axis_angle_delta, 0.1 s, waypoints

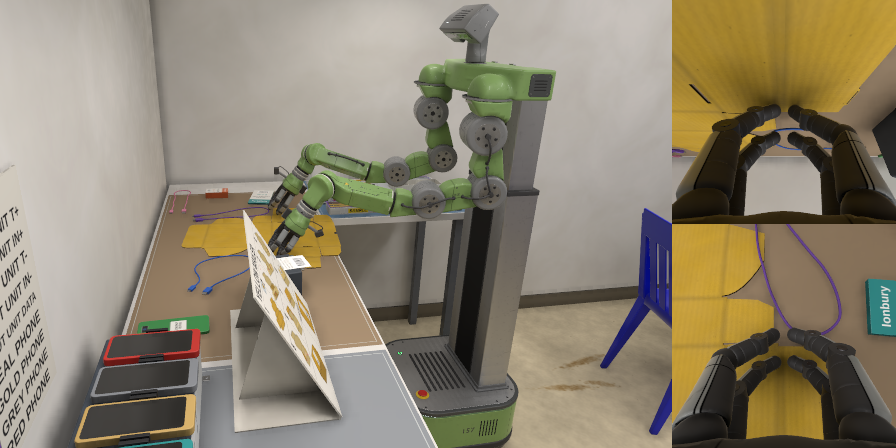R 621 -309 828, 58 -5 -82, -9 -100 0, 7, tips 18 -12 146, 18 12 147, -18 12 146, -18 -11 146. L 657 89 828, 58 -5 -81, 9 100 0, 7, tips 18 12 146, 18 -11 146, -18 -11 146, -18 12 146. Base. Camera 780 1527 1464, -20 -91 -35, -98 20 3

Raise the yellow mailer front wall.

right position: -0.6 0.4 -0.9; rotation: 0.12 0.99 -0.05 0.8; gripper: 0.8; index: 0.0 0.1 -0.1; middle: 0.0 0.1 0.0; ring: 0.0 0.0 0.0
left position: -1.0 0.4 -1.0; rotation: 0.22 0.97 -0.02 0.7; gripper: 0.8; thumb: 0.0 0.0 0.0; index: 0.0 -0.1 0.1; middle: 0.0 0.0 0.0; ring: 0.0 0.0 0.0
base: 0.0 0.0 0.0
